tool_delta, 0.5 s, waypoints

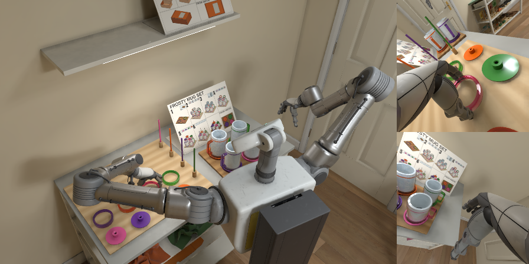R 469 1050 1361, 0 100 0, -42 0 91, 104, tips 9 -10 133, 25 112 135, 7 113 135, -11 113 131. L -233 1287 1088, 1 100 0, -86 1 -50, 84, tips 11 -2 134, 26 -103 135, 7 -103 135, -11 -45 63. Base. Camera 1320, 0 64 76, 100 -1 0

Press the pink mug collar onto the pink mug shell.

R500500500 L506441411500500500485t502465497i498520501m500517499r500498497 B500500500
